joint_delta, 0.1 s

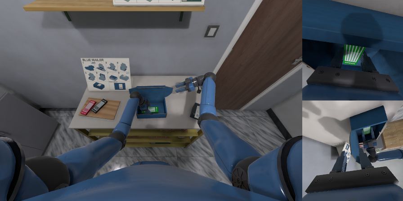R joints 17 38 61 55 -103 -88, 653 -200 1000, 10 81 -58, -99 12 -1, 39. L joints -13 22 69 24 -82 -77, 572 15 823, 6 -42 -91, 100 4 5, 51. Torso joints 713. Base. Head 0 55. Camera 103 0 1628, 57 0 -82, 0 -100 0

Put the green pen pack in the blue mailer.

R500500499500500500500 L500501498500501500499 B500500500 E500500
